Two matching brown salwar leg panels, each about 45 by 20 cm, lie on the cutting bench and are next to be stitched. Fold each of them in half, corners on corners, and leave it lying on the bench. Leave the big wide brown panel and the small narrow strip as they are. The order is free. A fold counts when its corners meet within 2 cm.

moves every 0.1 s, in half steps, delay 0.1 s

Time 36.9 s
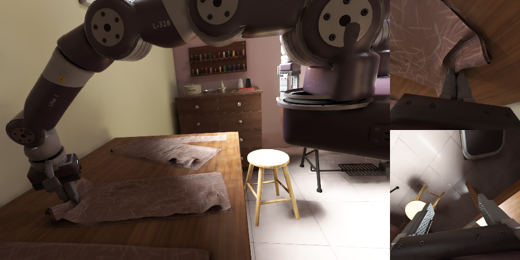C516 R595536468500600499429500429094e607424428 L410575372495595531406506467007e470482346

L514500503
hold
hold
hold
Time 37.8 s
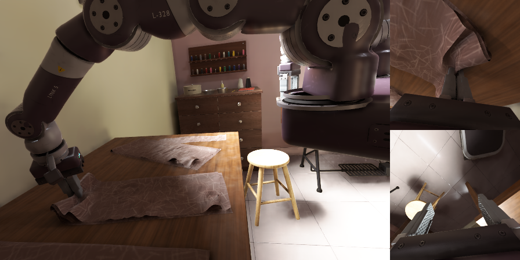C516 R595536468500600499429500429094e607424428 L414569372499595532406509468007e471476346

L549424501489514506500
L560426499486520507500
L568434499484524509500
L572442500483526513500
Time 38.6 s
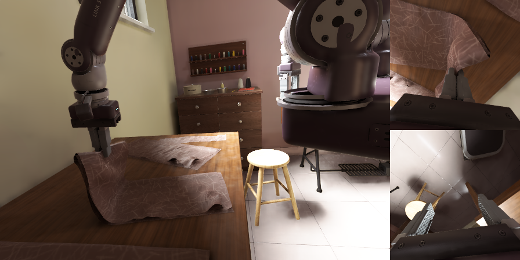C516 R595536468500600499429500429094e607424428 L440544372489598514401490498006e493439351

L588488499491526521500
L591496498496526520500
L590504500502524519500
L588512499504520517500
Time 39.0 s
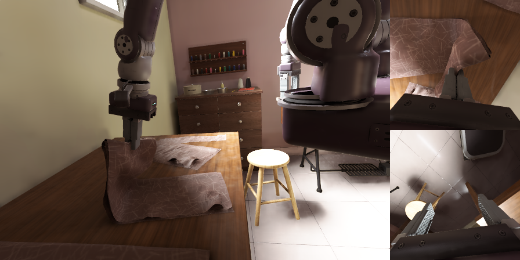C516 R595536468500600499429500429094e607424429 L459542372476596511405474518006e508429351

L587520497506516518500
L586528499507514514500
L584536500510510510500
L578544501509506506500
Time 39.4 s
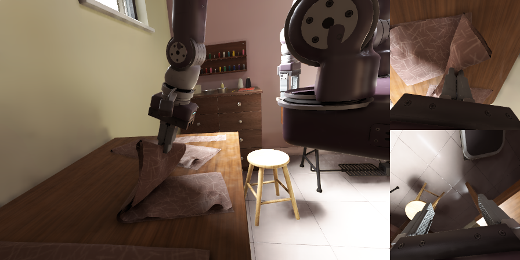C516 R595536468500600499429500429094e607424429 L478547372465592518413461529006e517428351

L574550500510506502500
L562550499508504500500
L549548499505502497500
L537540498503502497500
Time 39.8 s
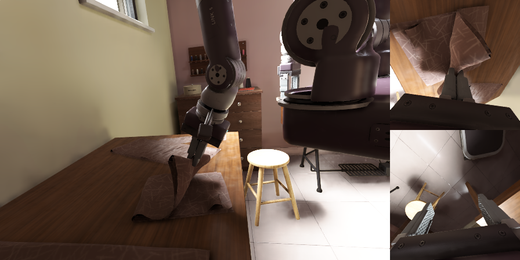C516 R595536468500600499429500429094e607424429 L495559372463589526415456529006e513440360

L525528499
L513514499e489520512
Le489508506
L500500498
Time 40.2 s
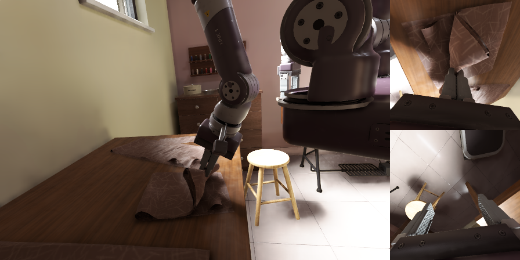C516 R595536468500600499429500429094e607424429 L499564372464589527415457529006e512444363

hold
hold
L494498499
L490498500
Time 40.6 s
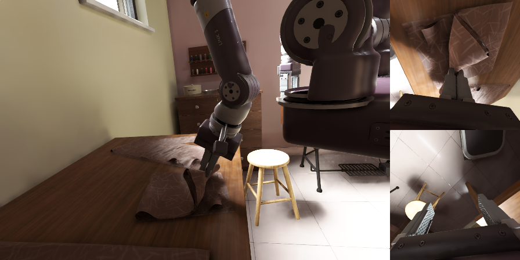C516 R595536468500600499429500429094e607424429 L499564372464589527415457530006e511444363

L488498499
L490498498
hold
L500500500500500502500
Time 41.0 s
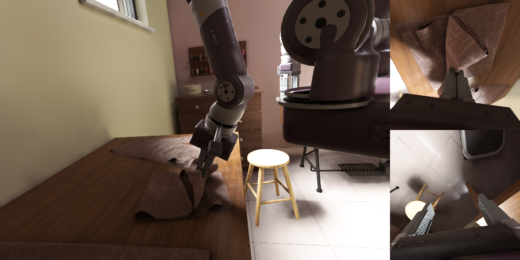C516 R595536468500600499429500429094e607424429 L497564372464589527415457530006e510444362

hold
hold
L507498497
L513498499502500498522
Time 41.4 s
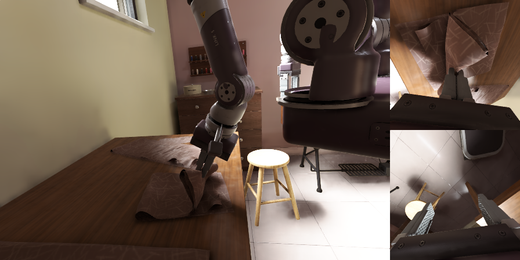C516 R595536468500600499429500429094e607424429 L497564372463589526415456530006e510444362

hold
L504498499500500500500
hold
hold
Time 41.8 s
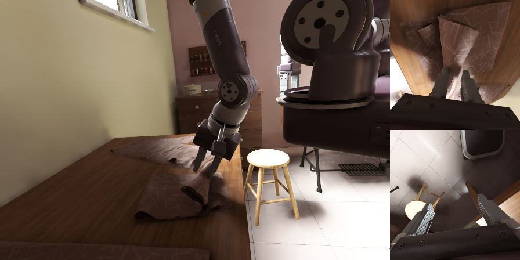C516 R595536468500600499429500429094e607424429 L498564372464589527415457529028e511444363

L507494497497500495500
L513486497492500488511
L515472495490498481500
L516460491484496478523
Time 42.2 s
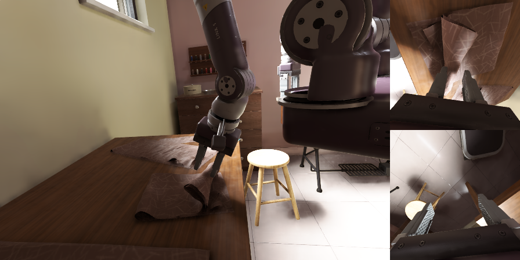C516 R595536468500600499429500429094e607424429 L500562372469592524412463531039e512441362

L511454486481496475500
L503450486479498473500
L497450485481498475500
L493452484480498477500
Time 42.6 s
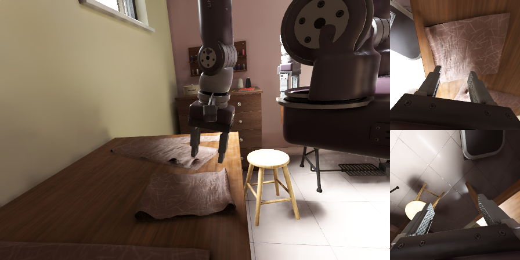C516 R595536468500600499429500429094e607424429 L502551369487599510407484532057e519428356

L493462486484500480500e515480479
L492472488489500485500
hold
L498494498
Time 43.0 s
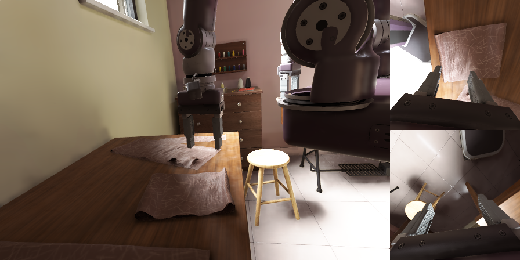C516 R595536468500600499429500429094e607424428 L501544367499600500405499533057e523423352

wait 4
L500500498
hold
hold
L494502501500494500500
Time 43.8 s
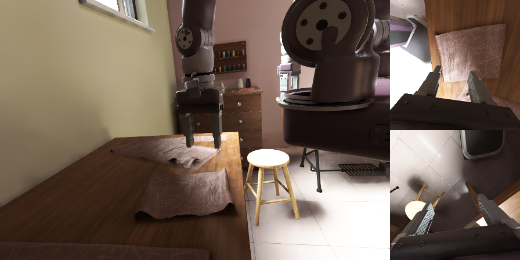C516 R595536468500600499429500429094e607424428 L501544367500600500405500533057e523422352

L489502502500486500500
L483504502500476500500
L477504501500470500503
L473506502500466500500
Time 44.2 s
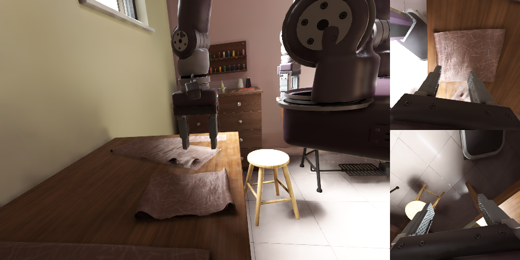C516 R595536468500600499429500429094e607424428 L498545367500600500402500519058e521423352

L473506502500466500503
L473506502500466500500
L475506503502464500506
L475508503502464500500
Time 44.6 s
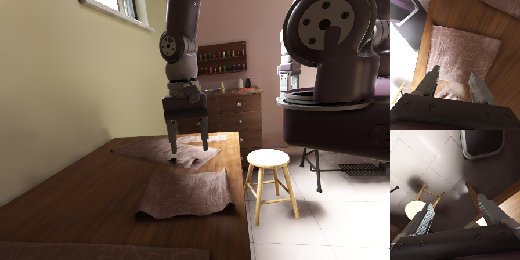C516 R595536468500600499429500429094e607424428 L491547368500600500401500489069e515426354

L473508502500466502506
L475508503500466500500
L475508503500466500506
L473510502500464502500
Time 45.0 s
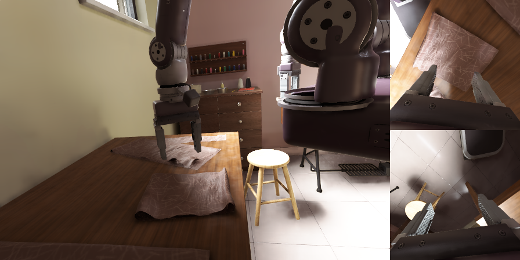C516 R595536468500600499429500429094e607424428 L486549369500600500406500467081e512428355

L475510503502466502506
L477510503502466500500
L475510503500466500505
L475512503500466500500
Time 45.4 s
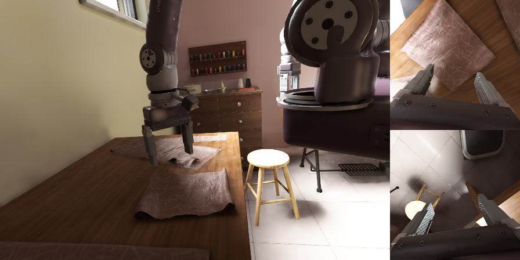C516 R595536468500600499429500429094e607424428 L480551370500600500418500443092e508431356

L477512503502464500500
L477514501502464500500
L479514502500466502500
L481516502500466502500
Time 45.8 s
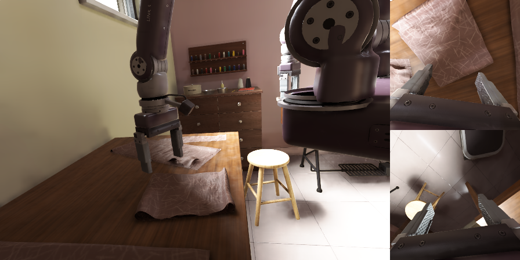C516 R595536468500600499429500429094e607424428 L474555371500600500439500421092e502436357

L481518502500466500500
L481518502500466500500
L482520500502466500500
L484522500502464500500
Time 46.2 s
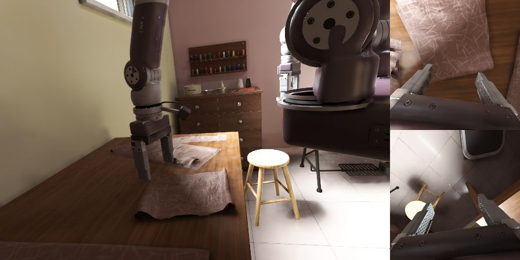C516 R595536468500600499429500429094e607424428 L469559371500600500462500407092e498440358

L487522501500464500500
L492522500500466502500
L494524501502468502500
L496520499502472500500
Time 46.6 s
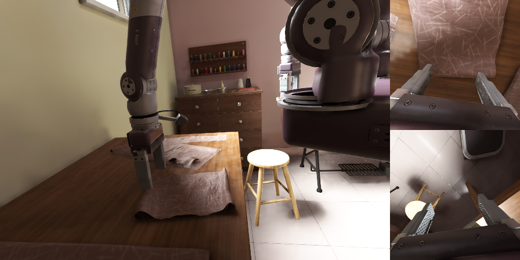C516 R595536468500600499429500429094e607424428 L467564372500600500485500401092e495444359

L498516500500478500500
L498518500
L500520498
L500520498
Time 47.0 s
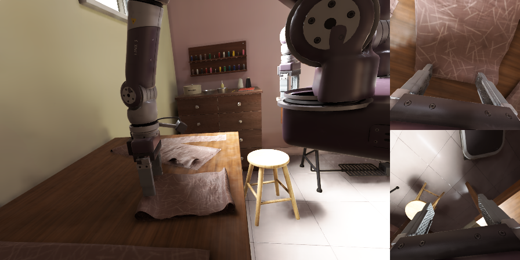C516 R595536468500600499429500429094e607424428 L466569372500600500498500400092e492449360

L500518500
L502514498
L500510498
L496506499500498500500
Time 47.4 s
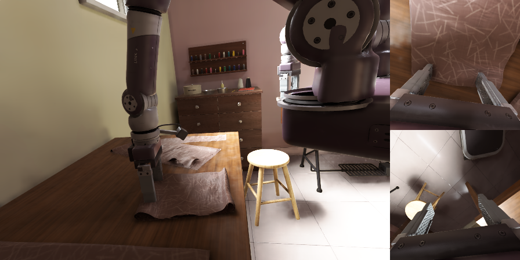C516 R595536468500600499429500429094e607424428 L466573372500600500498500400092e490452361

L490500500500496500500
L486498499
L486498499500498500500
hold
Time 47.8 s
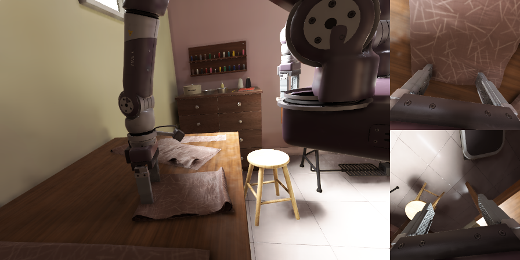C516 R595536468500600499429500429094e607424428 L463573372500600500500500400092e489452361

hold
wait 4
L500496498
L504484499
L511472498
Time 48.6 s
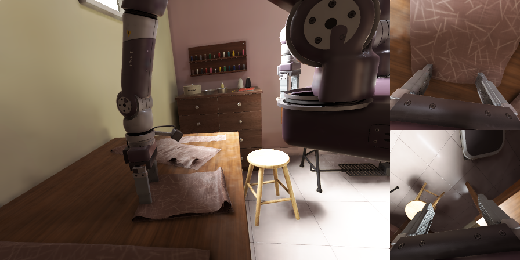C516 R595536468500600499429500429094e607424428 L463573372500600500500500400092e490452360

L526462495
L543456491
L560460487
L575468486
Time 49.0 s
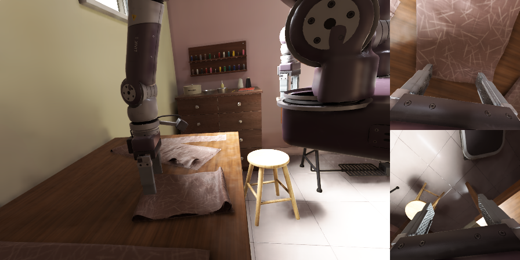C516 R595536468500600499429500429094e607424428 L468566371500600500500500400092e494445359

L582478483
L586488482
L585500484
L585510484
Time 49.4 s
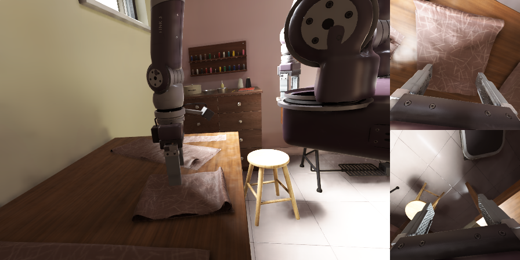C516 R595536468500600499429500429094e607424428 L487561367499600500500500400092e505436358

L582524483
L573534485
L554542487500500500500
L537546490
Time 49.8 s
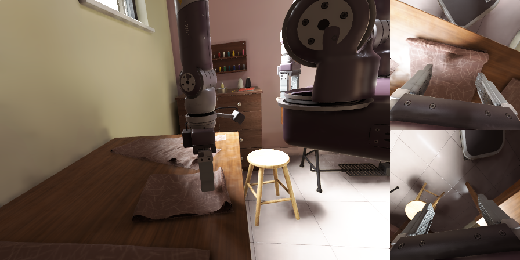C516 R595536468500600499429500429094e607424428 L502565365500600500500500400092e509439360

L517538496
L507524497
L502500498
L502478500
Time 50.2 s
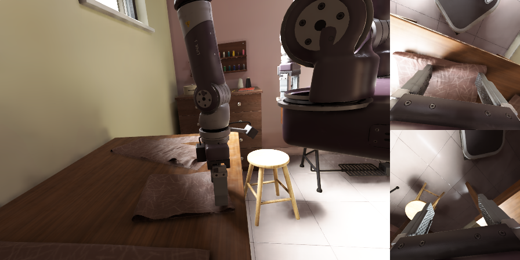C516 R595536468500600499429500429094e607424428 L507574363500600499500499400092e506447365

L499460504
Re500500498 L496446509e521448488
Re501500496 L489434520e529440488
L485430531e548442478
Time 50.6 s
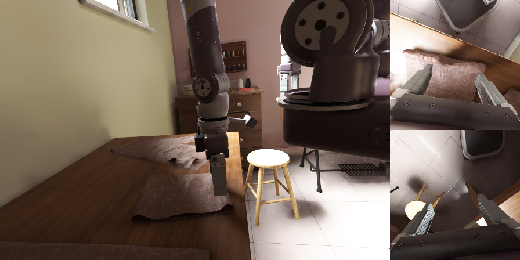C516 R595536468500600499429500429094e607424428 L507566365500600500500500400092e510439363

L482436537
Re499496504 L479448538e523478489
L484464535
L488478526
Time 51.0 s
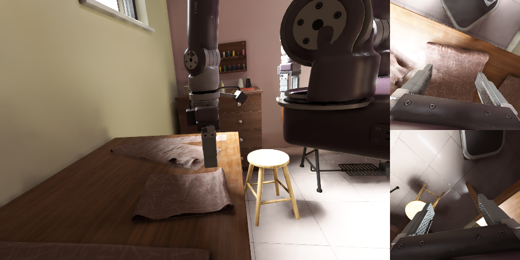C516 R595536468500600499429500429094e607424428 L502552373500600500500500400092e519428360

L493488515
hold
hold
hold
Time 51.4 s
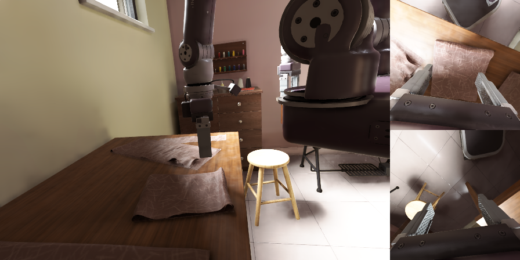C516 R595536468500600499429500429094e607424428 L501550376500600499500499400092e520427360

L490502516502506500500
L482504537502512500500
L471508557502520502500
L463510574502526502500
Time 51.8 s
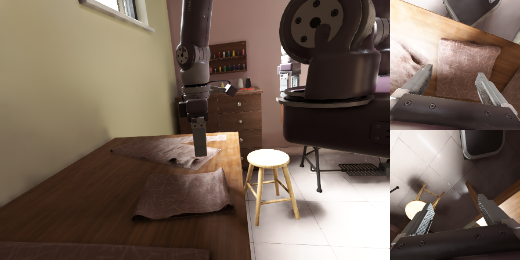C516 R595536468500600499429500429094e607424428 L497551384499600500491500400092e517430364

L459512583503530503500
L456514589503530503500
L456516589503532505500
L456516587503532505500
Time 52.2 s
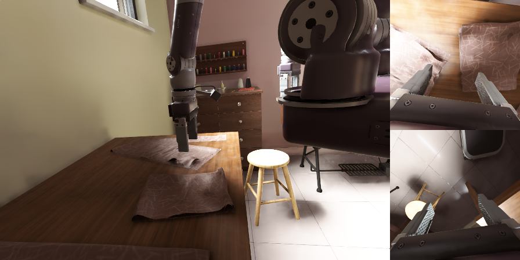C516 R595536468500600499429500429094e607424428 L488554400498600501472501404092e514436372

L456516587503532503500
L456516587503530503500
L456518589505530505500
L456520589505532505500
